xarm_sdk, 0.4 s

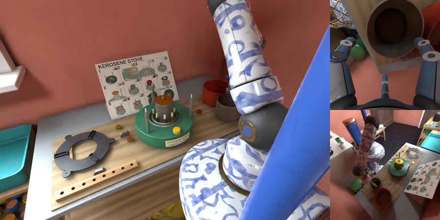R 375 -322 908, 0 0 -100, 67 -74 0, 139, tips 0 -78 147, 67 39 147, -67 39 147. Base. Camera -107 336 1366, 73 -36 -58, -46 -89 -3
arm.set_servo_cartesian([375.4, -321.6, 907.9, 180.0, 0.1, 42.1])
arm.set_gripper_position(829)
arm.move_thumb(0.0, -77.7, 146.7)
arm.move_index(66.8, 38.6, 146.7)
arm.move_middle(-66.8, 38.5, 146.7)
base.move(0.0, 0.0, 0.0)

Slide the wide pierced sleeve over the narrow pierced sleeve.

arm.set_servo_cartesian([388.5, -306.7, 908.1, 179.8, 0.1, 44.4])
arm.set_gripper_position(830)
arm.move_thumb(0.0, -77.5, 146.8)
arm.move_index(66.8, 38.5, 146.8)
arm.move_middle(-66.8, 38.4, 146.8)
base.move(0.0, 0.1, 0.0)
